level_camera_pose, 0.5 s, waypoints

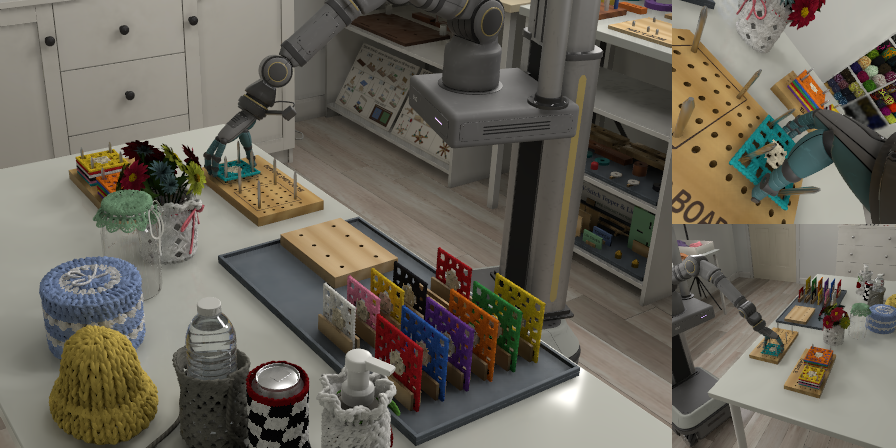R -203 791 1817, -3 100 1, -84 -2 -54, 80, tips 12 -8 104, 18 83 105, 4 85 105. Base. Camera 828, 1 45 89, 100 -1 0
R449698704497600501416498446080t500500500i500500500m500500500 B500500500

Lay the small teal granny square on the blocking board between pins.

R449699704497600501415498447065t500502500i500499500m500499500
